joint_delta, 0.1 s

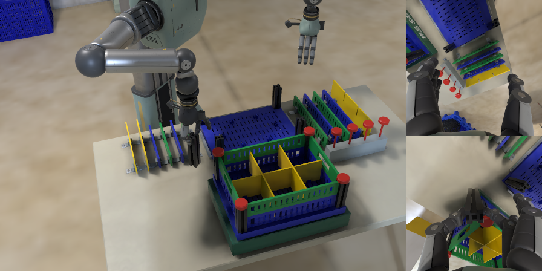R joints 118 73 -120 122 -83 5 43, 419 -383 293, 1 0 -100, -9 100 0, 23, tips 0 -22 144, 23 78 145, 0 19 146, -23 78 145. L joints 127 26 -127 91 -71 32 80, 577 198 398, 0 2 -100, -34 94 2, 126, tips 0 76 145, 23 -74 147, 0 -74 147, -23 -74 147. Torso joints 871. Base. Camera 1182 -1298 1314, -47 60 -65, 82 58 -6

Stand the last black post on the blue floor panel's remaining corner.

R536407475551544539612485t500514495i500499500m500479491r500499500 L500500500501500499501500 B500500500
